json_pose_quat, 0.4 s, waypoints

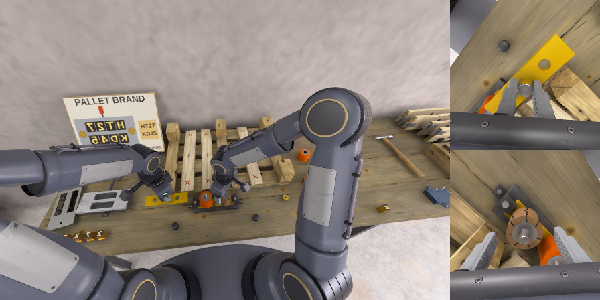R 370 -39 877, 0 0 -100, -78 62 0, 80. L 350 180 935, 0 0 -100, 79 62 0, 20. Base. Camera 50 -7 1521, 65 -7 -76, -10 -99 0
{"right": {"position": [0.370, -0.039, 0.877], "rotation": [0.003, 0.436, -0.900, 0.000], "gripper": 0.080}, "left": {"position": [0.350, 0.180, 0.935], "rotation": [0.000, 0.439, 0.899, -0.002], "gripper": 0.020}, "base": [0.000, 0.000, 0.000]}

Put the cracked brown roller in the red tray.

{"right": {"position": [0.370, -0.039, 0.848], "rotation": [-0.001, 0.435, -0.900, 0.003]}, "left": {"position": [0.351, 0.182, 0.935], "rotation": [0.000, 0.439, 0.899, 0.002], "gripper": 0.000}}
